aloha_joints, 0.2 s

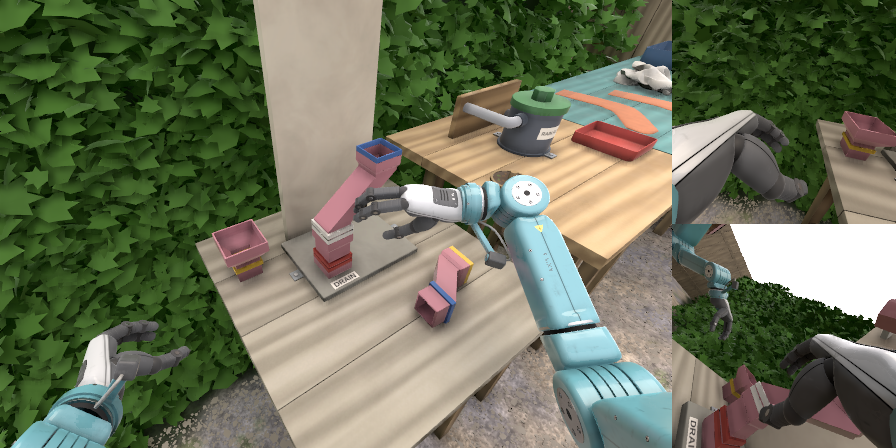R joints 40 26 10 90 -80 79 102, 598 -240 168, 48 60 -64, 9 70 71, 63, tips 15 8 124, 21 85 125, 4 86 125. L joints 28 30 -37 125 -8 -68 108, 564 123 69, 50 -59 -64, -77 -64 0, 57, tips 15 -11 125, 21 -83 126, 4 -83 126. Torso joints 144. Base. Head -20 40. Camera 225 -30 524, 72 -27 -64, -35 -94 0
[0.496, 0.519, -0.654, 2.183, -0.141, -1.188, 1.892, 0.59, 0.015, -0.011, 0.125, 0.021, -0.083, 0.126, 0.004, -0.083, 0.126, 0.698, 0.449, 0.183, 1.562, -1.400, 1.381, 1.784, 0.66, 0.015, 0.008, 0.124, 0.021, 0.085, 0.125, 0.004, 0.086, 0.125, 0.144, 0.000, 0.000, 0.000, -0.355, 0.698]

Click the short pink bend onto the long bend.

[0.497, 0.519, -0.655, 2.183, -0.142, -1.190, 1.892, 0.59, 0.015, -0.010, 0.125, 0.021, -0.083, 0.126, 0.004, -0.083, 0.126, 0.647, 0.518, 0.152, 1.680, -1.463, 1.371, 1.984, 0.65, 0.015, 0.008, 0.125, 0.021, 0.085, 0.125, 0.004, 0.087, 0.125, 0.144, 0.000, 0.000, 0.000, -0.357, 0.696]
